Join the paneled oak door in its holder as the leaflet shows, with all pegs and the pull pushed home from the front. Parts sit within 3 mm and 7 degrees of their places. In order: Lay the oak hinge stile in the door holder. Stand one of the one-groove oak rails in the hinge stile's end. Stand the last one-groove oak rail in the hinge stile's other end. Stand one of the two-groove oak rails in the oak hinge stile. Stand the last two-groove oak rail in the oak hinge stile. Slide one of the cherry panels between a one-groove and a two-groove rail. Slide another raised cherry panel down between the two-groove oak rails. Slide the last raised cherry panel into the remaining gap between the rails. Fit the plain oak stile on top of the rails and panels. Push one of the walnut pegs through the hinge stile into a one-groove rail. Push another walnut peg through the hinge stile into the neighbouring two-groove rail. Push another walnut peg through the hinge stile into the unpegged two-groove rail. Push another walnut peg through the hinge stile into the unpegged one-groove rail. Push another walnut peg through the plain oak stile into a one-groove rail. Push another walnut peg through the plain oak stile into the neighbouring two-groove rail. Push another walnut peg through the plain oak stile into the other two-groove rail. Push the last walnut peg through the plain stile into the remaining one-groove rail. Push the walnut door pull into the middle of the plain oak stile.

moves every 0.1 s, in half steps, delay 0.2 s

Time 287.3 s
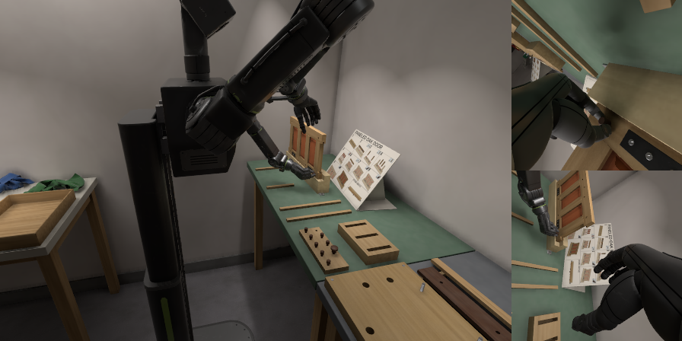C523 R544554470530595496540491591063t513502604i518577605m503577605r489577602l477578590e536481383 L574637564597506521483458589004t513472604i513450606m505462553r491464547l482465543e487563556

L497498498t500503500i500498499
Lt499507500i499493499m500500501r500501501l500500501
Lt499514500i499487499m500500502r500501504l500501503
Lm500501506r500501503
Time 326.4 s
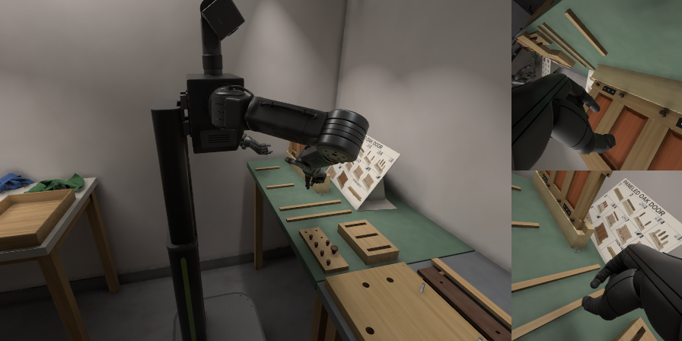C523 R554619483494598519565489576011t513523604i513557606m505537562r492534555l482533550e546541391 L521620613598501522480458589022t512484605i512437605m506464562r492467556l482467550e444541612

R488570379478502493500
R489570384478504493500
R489570404480504493500e450524460
R491568428485502496500e466528479
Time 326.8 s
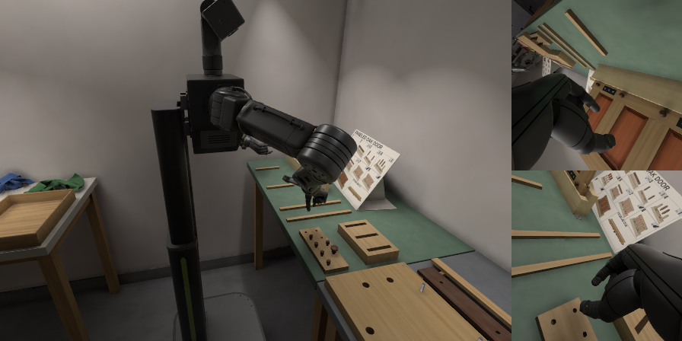C523 R553631463498600507565496576014t513521605i513558606m505537562r492534556l482533550e535546379 L521620613598501522480458589022t512484605i512437605m506464562r492467556l482467550e444541612

R495558456
R496544479496500499500
R498526493
hold
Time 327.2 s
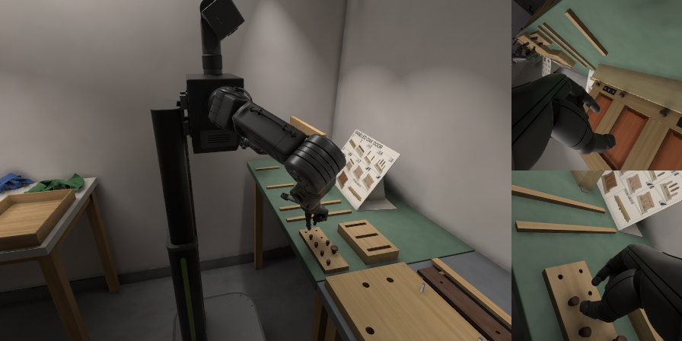C523 R552641453500600501566500575014t513521605i513558606m505537562r492534556l482533550e531551377 L521620613598501522480458589022t512484605i512437605m506464562r492467556l482467550e444541612

hold
hold
hold
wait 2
R501500498
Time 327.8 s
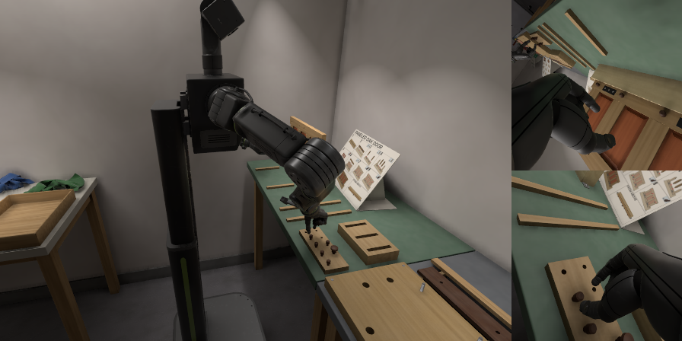C523 R552643453500600500566500575014t513521605i513558606m505537562r492534556l482533550e531552377 L521620613598501522480458589022t512484605i512437605m506464562r492467556l482467550e444541612

hold
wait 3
R498504499
R497512500
R497524500
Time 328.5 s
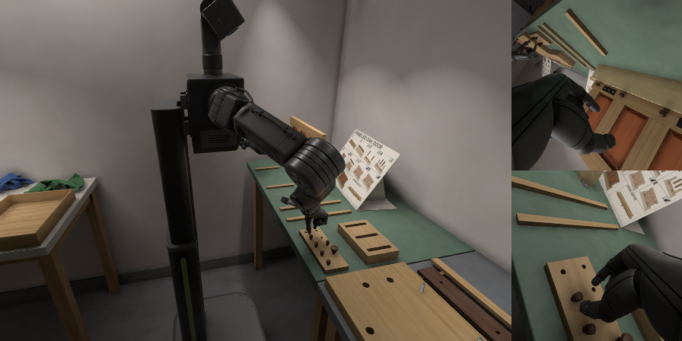C523 R553643453500600500566500575014t513521605i513558606m505537562r492534556l482533550e531552377 L521620613598501522480458589022t512484605i512437605m506464562r492467556l482467550e444541612

R497534500
R497534500
R498528499
R498516499
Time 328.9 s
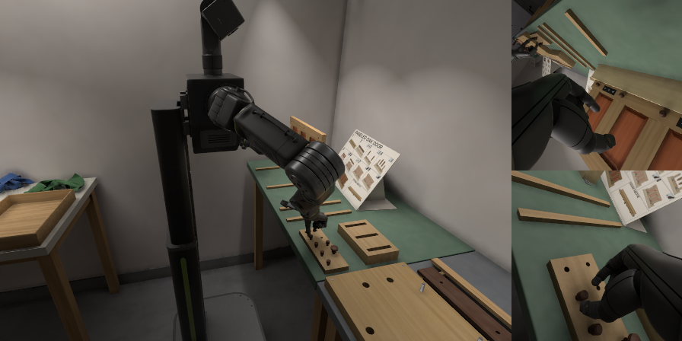C523 R552648454500600500566500575014t513521605i513558606m505537562r492534556l482533550e532555379 L521620613598501522480458589022t512484605i512437605m506464562r492467556l482467550e444541612

hold
hold
Rt500504500i500495500
Rt500506500i500493500
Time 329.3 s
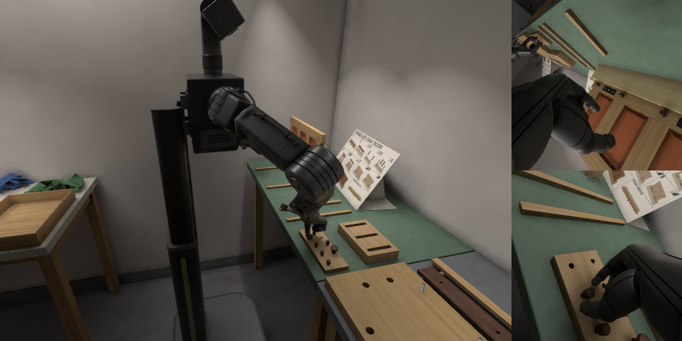C523 R552650454500600500566500575014t513521605i513558606m505537562r492534556l482533550e532556380 L521620613598501522480458589022t512484605i512437605m506464562r492467556l482467550e444541612

Rt500506500i500493500
Rt500505500i501492500
Rt500505500i501493500
Rt500505500i501494500
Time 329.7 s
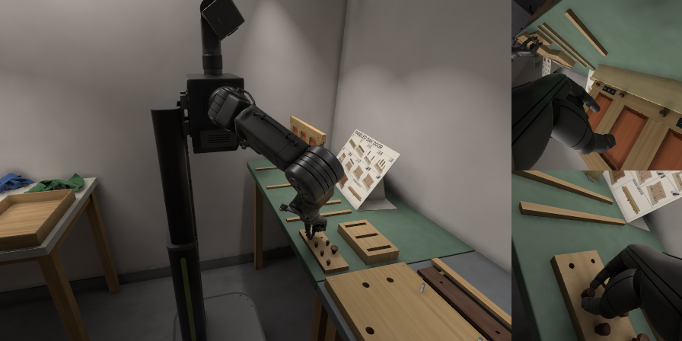C523 R552650454500600500566500575005t513526605i513551606m505537562r492534556l482533550e532556380 L521620613598501522480458589022t512484605i512437605m506464562r492467556l482467550e444541612

Rt500505499i501494498
Rt501509497i502489496m500500498r500500498l501500498
Rt501513495i502486494m500500497
Rr500500497
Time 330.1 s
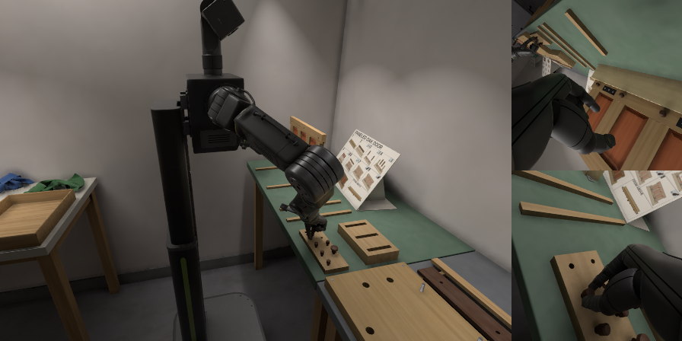C523 R552650454500600500566500575003t513527605i513548606m505537562r492534555l482533550e532556380 L521620613598501522480458589022t512484605i512437605m506464562r492467556l482467550e444541612

Rm500500497l501500498
Ri502488495r500500498
Rm500500497r500500498l500500498
hold
Rt502512496m500500497r500500498l500500498
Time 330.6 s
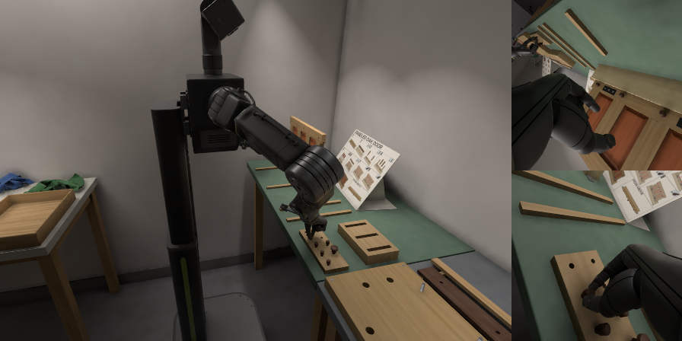C523 R552650454500600500566500575002t512528604i513548606m505537558r492534552l483533547e532556380 L521620613598501522480458589022t512484605i512437605m506464562r492467556l482467550e444541612

R498498499
R498494499m500500498r500500498l500501498
R498486499
R498478499m500501498r500501498
R498472499
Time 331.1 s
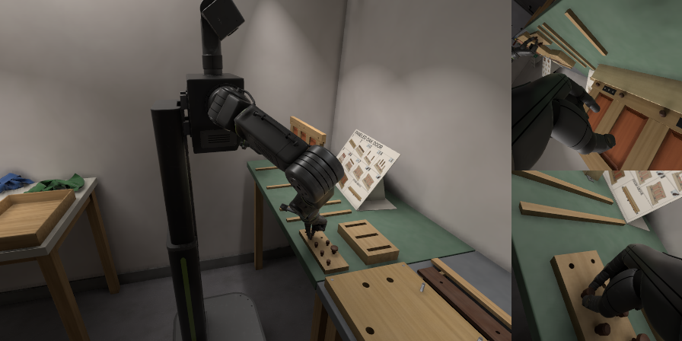C523 R552649454500600500566500575002t513528604i513548606m505537555r492533550l482533545e532556379 L521620613598501522480458589022t512484605i512437605m506464562r492467556l482467550e444541612

R500470497
R500466497r500501499l500501499
R498460499
R498446499
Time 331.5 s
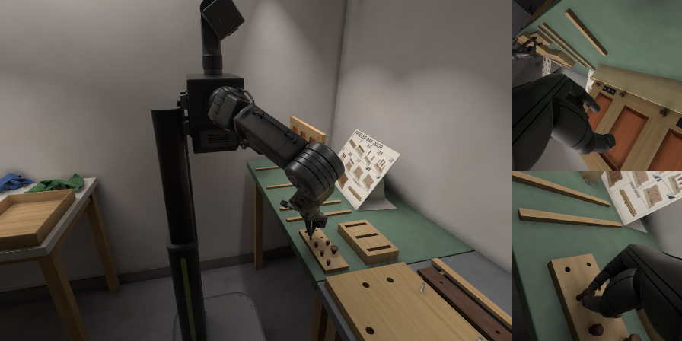C523 R552645454500600500566500575003t513528604i513548606m505538553r492534548l482534544e531553378 L521620613598501522480458589022t512484605i512437605m506464562r492467556l482467550e444541612

R498424499e488456479
R497414498r499501499
R497422498
R496444499
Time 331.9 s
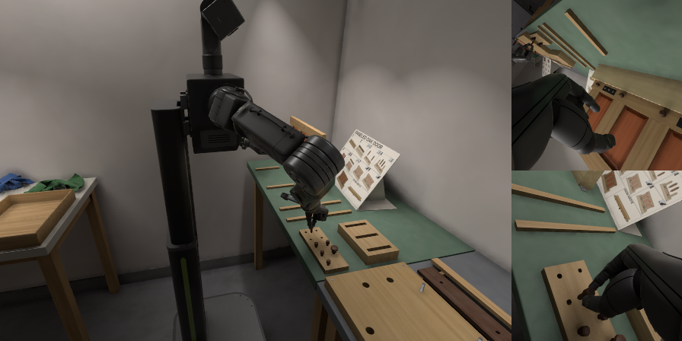C523 R553635454500600500566500575003t513528604i513548606m505538553r492535547l482535543e529547374 L521620613598501522480458589022t512484605i512437605m506464562r492467556l482467550e444541612

hold
R498486499
hold
hold
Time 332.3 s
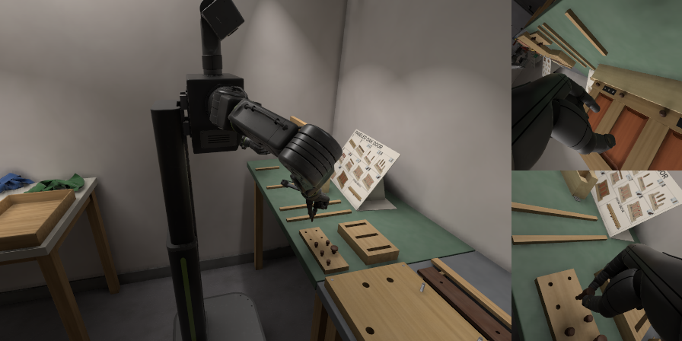C523 R552627454500600500566500575003t513528604i513548606m505538553r491536547l482535543e527543372 L521620613598501522480458589022t512484605i512437605m506464562r492467556l482467550e444541612

hold
hold
R498500499 B500500504
B501501511
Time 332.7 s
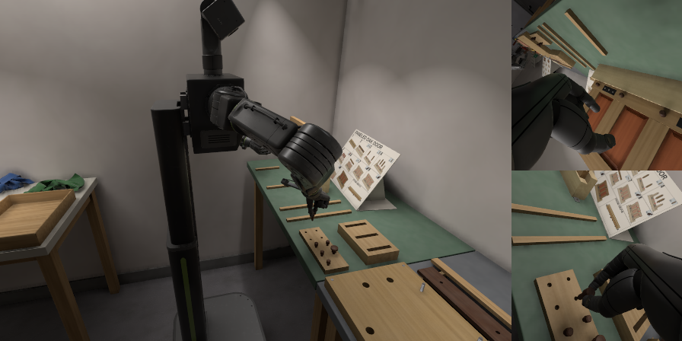C523 R552626454500600500566500575003t513528604i513548606m505538553r491536547l482535543e527543372 L521620613598501522480458589022t512484605i512437605m506464562r492467556l482467550e444541612

B501501520
B501502527
B501502535
B502503543
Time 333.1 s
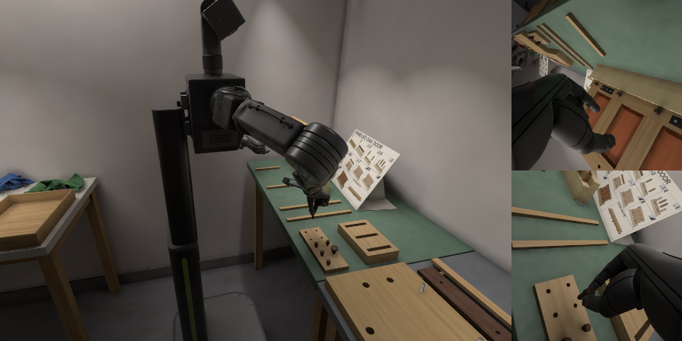C523 R554626459500600500562500578003t513528604i513548606m505538553r491536547l482535543e533543377 L515620617596501527476458588022t512484605i512437605m506464562r492467556l482467550e438541612

B502503550
B503504556
B503504562
B503505568
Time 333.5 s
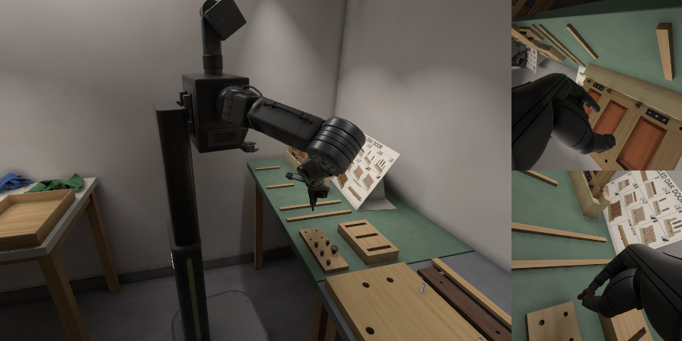C523 R557626475500600500550500586003t513528604i513548606m505538553r491536547l482535543e548543390 L495620625592501540464458583022t512484605i512437605m506464562r492467556l482467550e420541610

B503505572
B503505576
B504505580
B504506583
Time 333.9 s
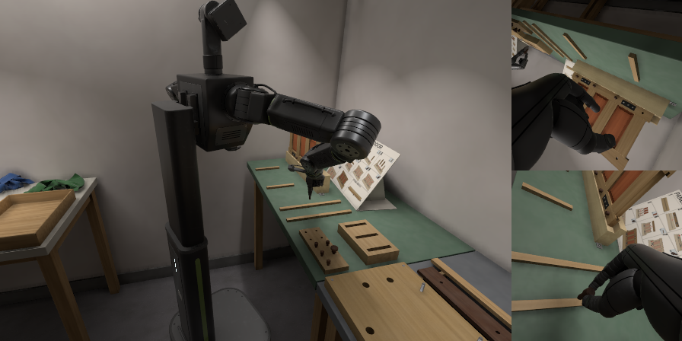C523 R556626499500600500531500595003t513528604i513548606m505538553r491536547l482535543e565543414 L465620633581501558447458574022t512484605i512437605m506464562r492467556l482467550e395541603

B504506585
B503506586
B503506586
B504506586
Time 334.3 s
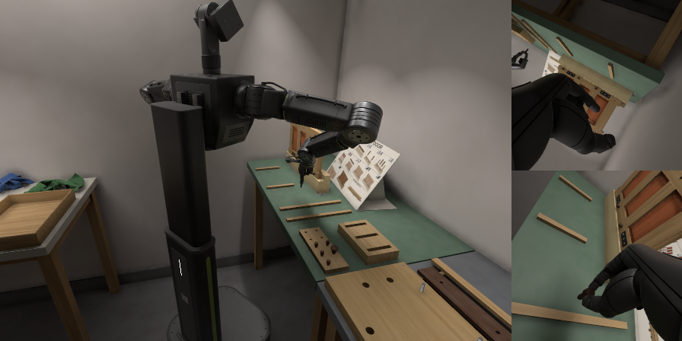C523 R550626526500600500507500600003t513528604i513548606m505538553r491536547l482535543e579543446 L429620634564501577431458559022t512484605i512437605m506464562r492467556l482467550e368541587

B504506585
B504506582
B503505579
B503505576
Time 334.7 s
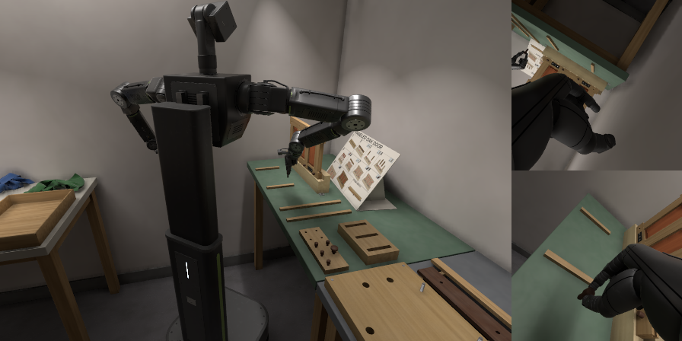C523 R537626551500600500482500598003t513528604i513548606m505538553r491536547l482535543e585543481 L392620626543501590418458540022t512484605i512437605m506464562r492467556l482467550e345541565

B503505572
B503505567
B503504561
B502503555
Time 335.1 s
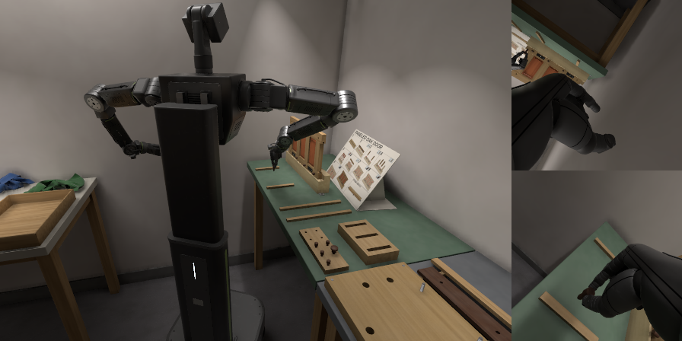C523 R521626570500600500462500592003t513528604i513548606m505538553r491536547l482535543e583543511 L364620612523501597412458521022t512484605i512437605m506464562r492467556l482467550e331541542

B502503548
B502503541
B502502533
B501502526
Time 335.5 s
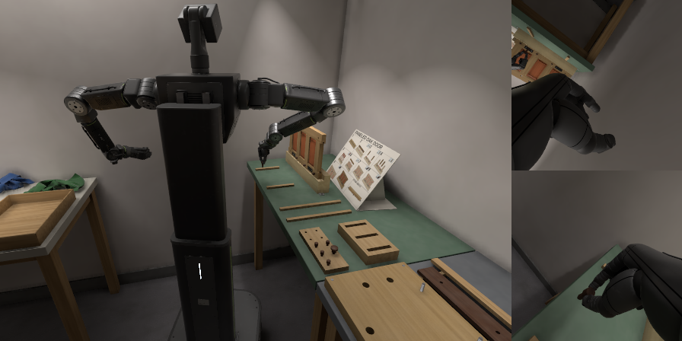C523 R508626580500600500449500586003t513528604i513548606m505538553r491536547l482535543e578543531 L347620599509501600410458508022t512484605i512437605m506464562r492467556l482467550e324541526

B501501518
B500501510
hold
hold
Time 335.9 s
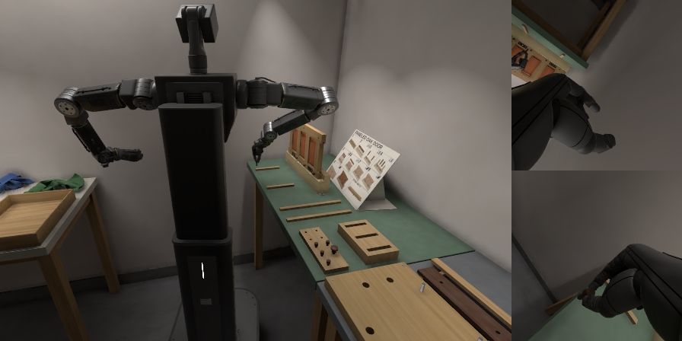C523 R502626584500600500444500583003t513528604i513548606m505538553r491536547l482535543e575543539 L340620593503501600409458503022t512484605i512437605m506464562r492467556l482467550e322541518

hold
hold
hold
R506500509502500494500
R512502521504500485500
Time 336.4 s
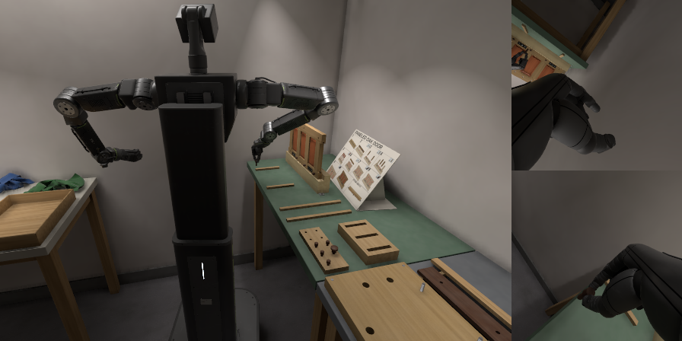C523 R502626583500600500444500583003t513528604i513548606m505538553r491536547l482535543e575543539 L340620593503501600409458503022t512484605i512437605m506464562r492467556l482467550e321541518

R523506540506498472500
R529508554507498460500
R534510565510498453500
R536510569510498450500
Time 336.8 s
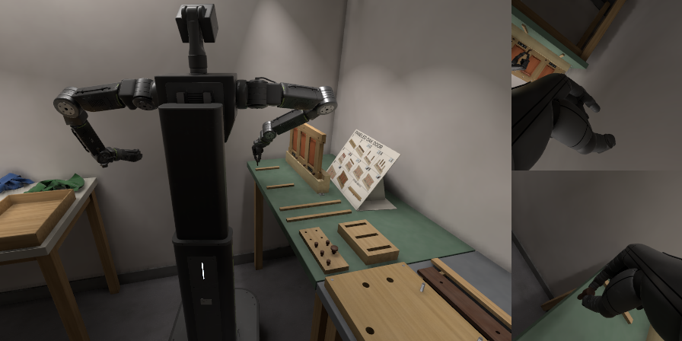C523 R505627589512599503444505582003t513528604i513548606m505538553r491536547l482535543e573543544 L340620593503501600409458503022t512484605i512437605m506464562r492467556l482467550e322541518

R537510570511498448500
R537510570511498448500
R537512570511498448500
R537512570511498448500e455518557
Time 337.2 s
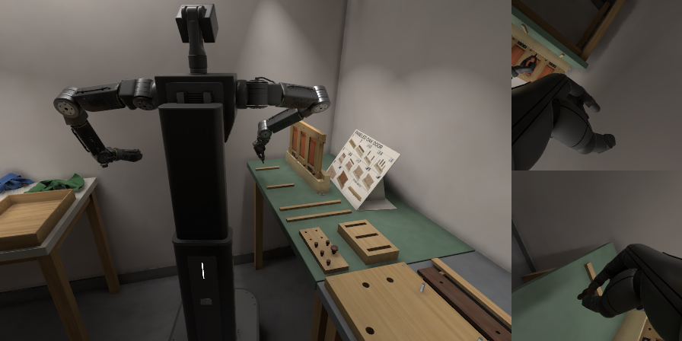C523 R511629599536593507445515582003t513528604i513548606m505538553r491536547l482535543e567544554 L340620593503501600409458503022t512484605i512437605m506464562r492467556l482467550e321541518

R539514571511498448500e451520556
R537514570511498448500e445520557
R537514570511498448500
R537514570511498448500
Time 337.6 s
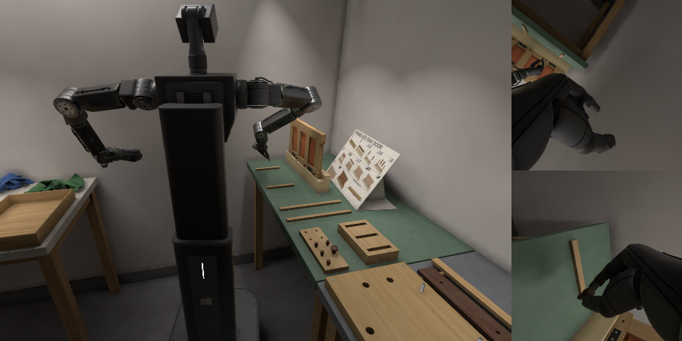C523 R518631612561578513450525583003t513528604i513548606m505538553r491536547l482535543e559546564 L340620593503501600409458503022t512484605i512437605m506464562r492467556l482467550e321541518

R540514570511498448500
R540516570511498451500
R540516570511498451500
R542516571510496450500e427534541
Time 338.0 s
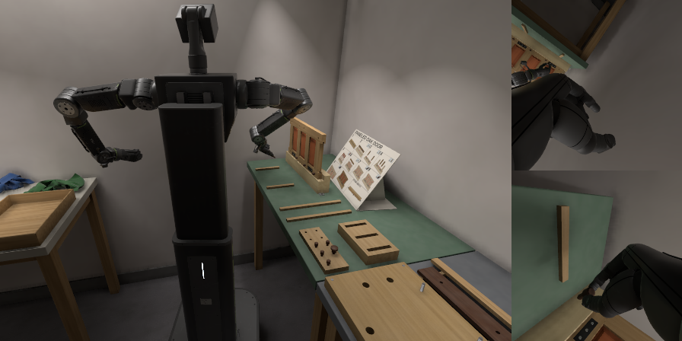C523 R525633624580557517458534584003t513528604i513548606m505538553r491536547l482535543e550550571 L340620593503501600409458503022t512484605i512437605m506464562r492467556l482467550e321541518

R542516571511496448500
R542516571511496448500
R542516571511496451500e429562515
R543516569510496453500e434574501
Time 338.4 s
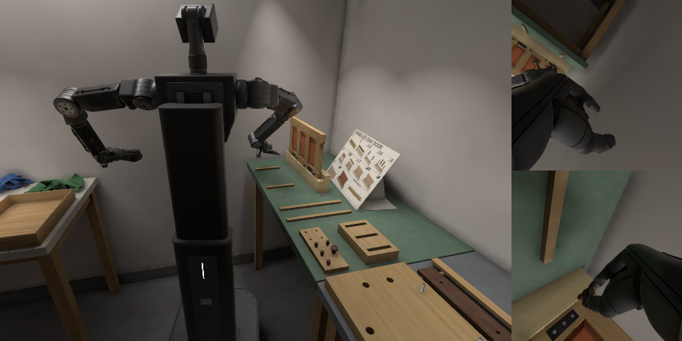C523 R532635636593531521467540586003t513528604i513548606m505538553r491536547l482535543e538556577 L340620593503501600409458503022t512484605i512437605m506464562r492467556l482467550e321541518

R549516559509498462500e447574491
R552516544507498470500
R550514527503498482500
R542510514
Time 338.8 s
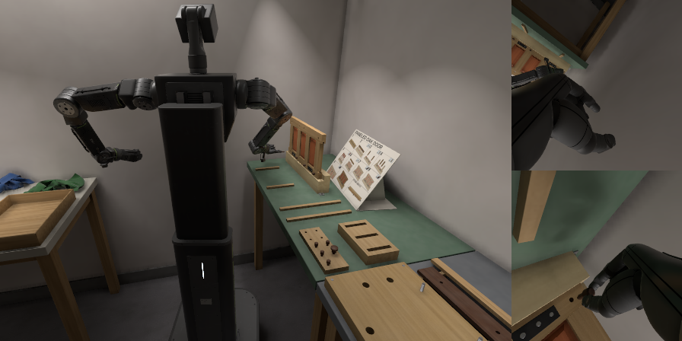C523 R539637647597506523477542588003t513528604i513548606m505538553r491536547l482535543e529567577 L340620593503501600409458503022t512484605i512437605m506464562r492467556l482467550e321541518

R529506504
hold
hold
hold
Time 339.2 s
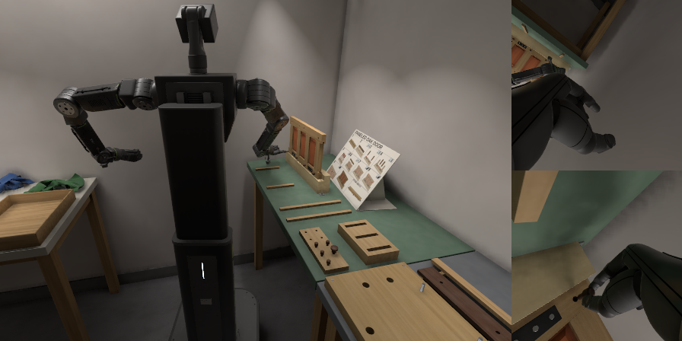C523 R545638650597500523479543588003t513528604i513548606m505538553r491536547l482535543e528569576 L340620593503501600409458503022t512484605i512437605m506464562r492467556l482467550e321541518

hold
R504500501502502501500
R506498502
R508498503500504503500
R509498502499504502500
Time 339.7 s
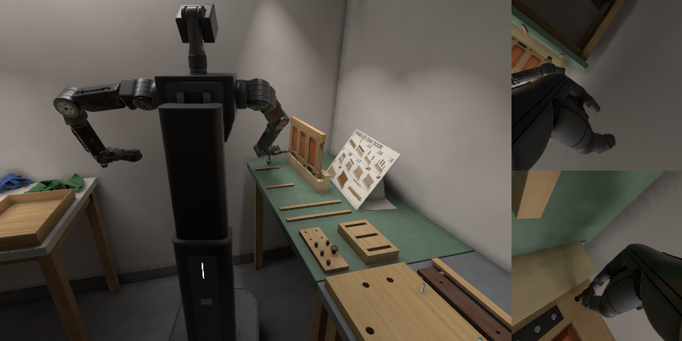C523 R546638651597500523479542588003t513528604i513548606m505538553r491536547l482535543e528570576 L340620593503501600409458503022t512484605i512437605m506464562r492467556l482467550e321541518

R512498501499504502500
R512498501
hold
hold
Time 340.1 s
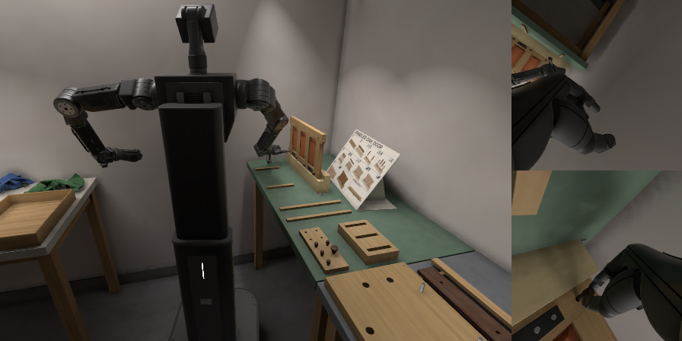C523 R547638651598501521481543588003t513528604i513548606m505538553r491536547l482535543e527570576 L340620593503501600409458503022t512484605i512437605m506464562r492467556l482467550e321541518

R504500498
Rt501513495i502489496
hold
hold
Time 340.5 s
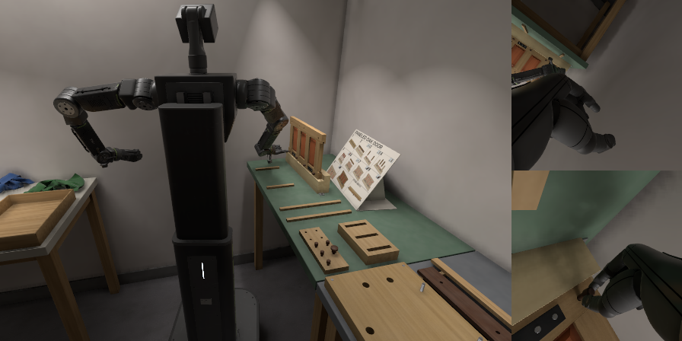C523 R548638652598501521481543588003t513528604i513548606m505538553r491536547l482535543e527570576 L340620593503501600409458503022t512484605i512437605m506464562r492467556l482467550e321541518

R504498498
R508498499
R513498500
R516498499
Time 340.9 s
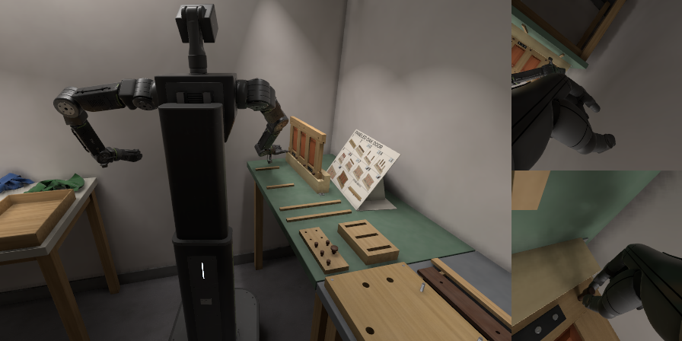C523 R549638652598501521481543588002t513529604i513549606m505538553r491536547l482535543e527570576 L340620593503501600409458503022t512484605i512437605m506464562r492467556l482467550e321541518

R517498500
R517498500501502498500
R517498500
R514500501
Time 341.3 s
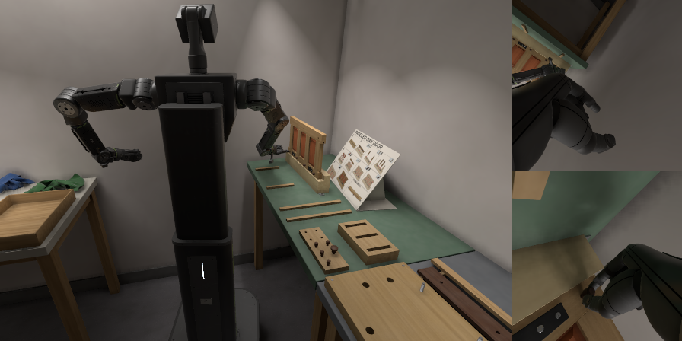C523 R551638652598501520481543588002t513529604i513549606m505538553r491536547l482535543e528570575 L340620593503501600409458503022t512484605i512437605m506464562r492467556l482467550e321541518

R514498501
hold
hold
hold
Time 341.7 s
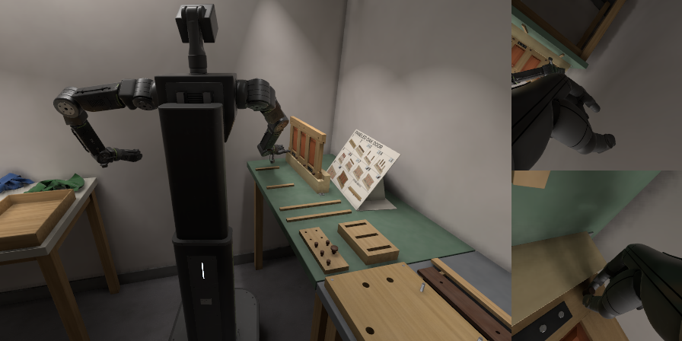C523 R552638652598501520482543589002t513529604i513549606m505538553r491536547l482535543e527571575 L340620593503501600409458503022t512484605i512437605m506464562r492467556l482467550e321541518

R504498498t501509498i501491497
Rt500503499i500497499
Rt500499500i500501500
R503496500i500502500
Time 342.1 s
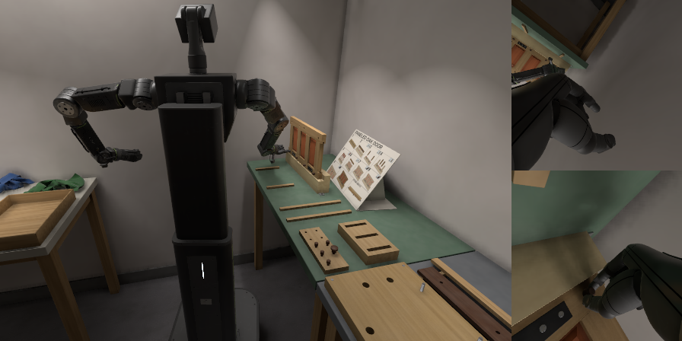C523 R552638652598501520482543589003t513528604i513549606m505538553r491536547l482535543e527571575 L340620593503501600409458503022t512484605i512437605m506464562r492467556l482467550e321541518

R501496498t500499500i500503500
R501498498t500499500
Rt500495500i499508500m500500501r500499501l500500501
Rt500489500i499515499m500501503r500498503l500499503
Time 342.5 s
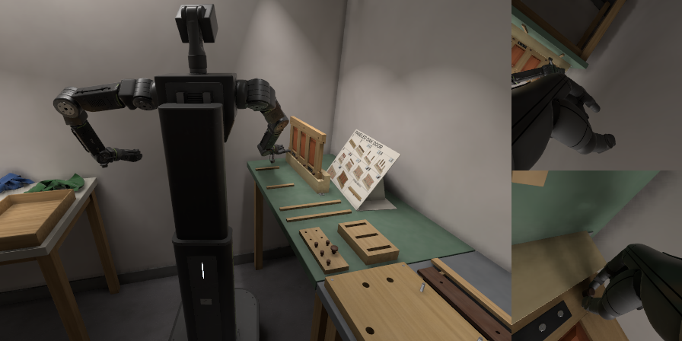C523 R552638652598501520482542589006t513526604i513551605m505538553r491536547l482535543e528570575 L340620593503501600409458503022t512484605i512437605m506464562r492467556l482467550e321541518

Ri499517499m500500504r500499505
Rt500494500i500514499m500499507l501498504
Ri500503500r500500502l500500503
Ri500497501m500499505r500500502
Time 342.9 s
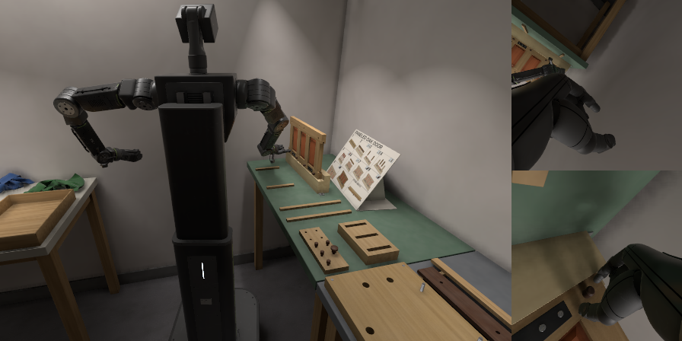C523 R552638652598500520482542589024t513516604i512567605m505538557r491534551l482534546e527571575 L340620593503501600409458503022t512484605i512437605m506464562r492467556l482467550e321541518

R500498497i500495501l500500501
R495498496r500500502l501500501
R485498494i500498500
R473496490r500500502l501500501
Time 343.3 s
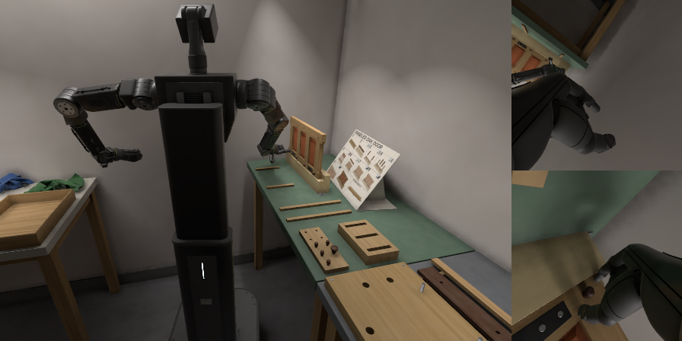C523 R552638652598500520482542589022t513516604i513564605m505537562r491534553l482533548e527570575 L340620593503501600409458503022t512484605i512437605m506464562r492467556l482467550e321541518

R459486485500500507500
R454466478501502518500
R453442473502504531500r500500501l500499501e561430508
R457422468502506541500
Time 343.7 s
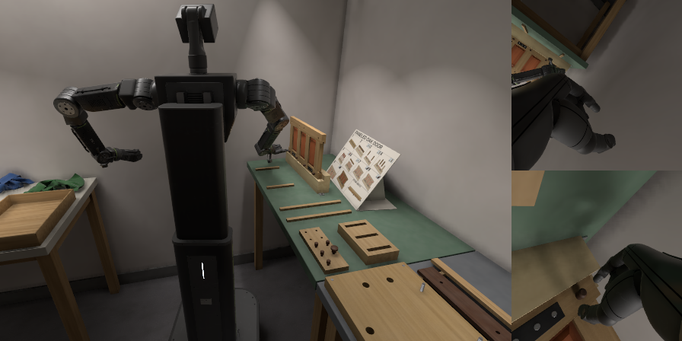C523 R546636651598504520480542589022t513516604i513563605m505537562r491534555l482533549e530568576 L340620593503501600409458503022t512484605i512437605m506464562r492467556l482467550e321541518

R459408465501508546500
R459402465500508550500
R459400465502508551500
R461400466502506551500e567430470
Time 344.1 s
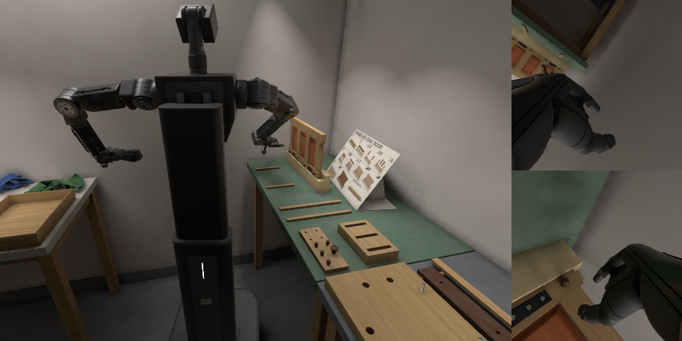C523 R539624645595527517474536590022t513516604i513563605m505537562r491534555l482532550e543554575 L340620593503501600409458503022t512484605i512437605m506464562r492467556l482467550e321541518

R461402466502506551500
R462404467500506550500
R463406465500508550500
R465408467500508550500
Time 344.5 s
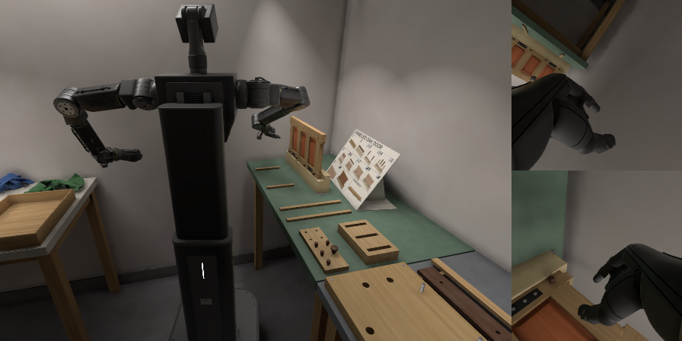C523 R531609640584553514467527591022t513516604i513563605m505537562r491534555l482532550e554544569 L340620593503501600409458503022t512484605i512437605m506464562r492467556l482467550e321541518

R465408467500508550500
R463406465500506550500
R463404465502506551500e537460460
R463404465502506551500
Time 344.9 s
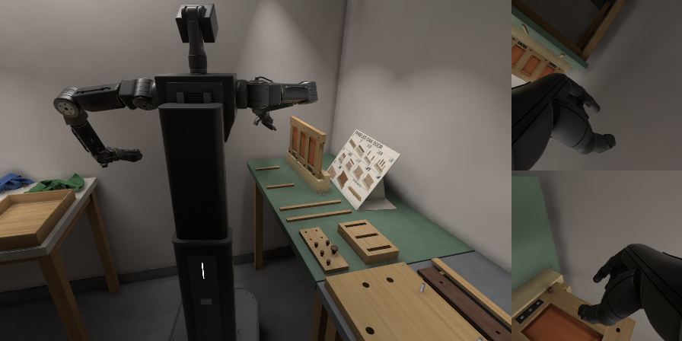C523 R524593634564576512465516592022t513516604i513563605m505537562r491534555l482532550e561537563 L340620593503501600409458503022t512484605i512437605m506464562r492467556l482467550e321541518

R463404465501508553500
R463404465499508552500
R465406464499508552500
R465406464501506553500
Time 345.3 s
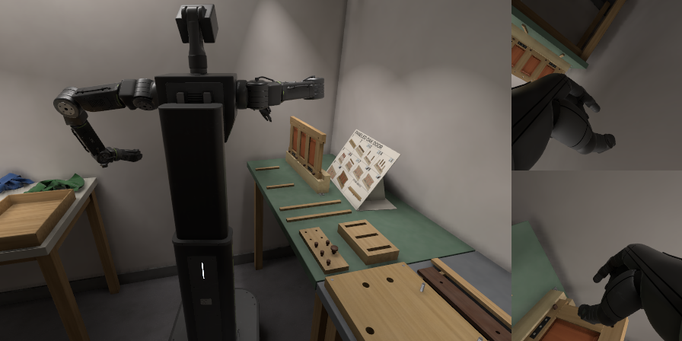C523 R518580629543590510465506593022t513516604i513563605m505537562r491534555l482532550e567532556 L340620593503501600409458503022t512484605i512437605m506464562r492467556l482467550e321541518

R465408464501506553500
R465408464501506553500
R468416469500506547500
R473430473500504540500
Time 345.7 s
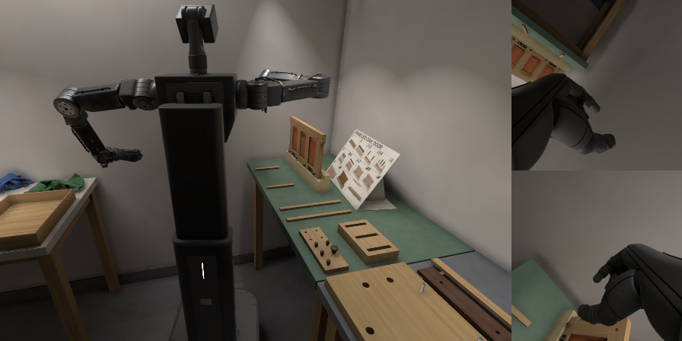C523 R511565624516598510468496595022t513516604i513563605m505537562r491534555l482532550e570529550 L340620593503501600409458503022t512484605i512437605m506464562r492467556l482467550e321541518

R482452481501504528500
R491474488501502516500
hold
hold
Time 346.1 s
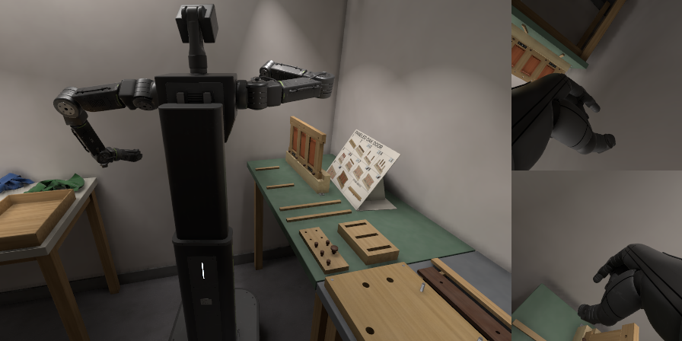C523 R507556621498599510472490595022t513516604i513563605m505537562r491534555l482532550e572528547 L340620593503501600409458503022t512484605i512437605m506464562r492467556l482467550e321541518

hold
hold
B498501494
B493502484
B488504472
